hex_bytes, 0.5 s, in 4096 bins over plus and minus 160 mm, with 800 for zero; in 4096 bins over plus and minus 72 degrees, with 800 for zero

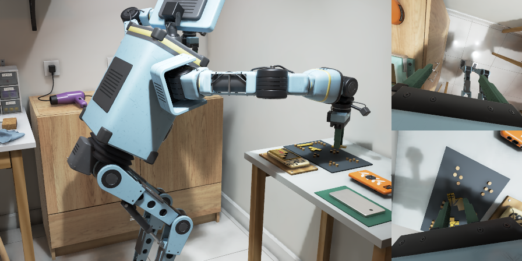R 513 531 1503, 1 100 0, -48 0 -87, 31. L -29 347 2171, 0 100 0, 43 0 -90, 110. Base. Camera 590, 0 31 95, 100 0 0

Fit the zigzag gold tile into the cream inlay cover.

5DD9D77FB8028012E2C61800800800800800800000800800800
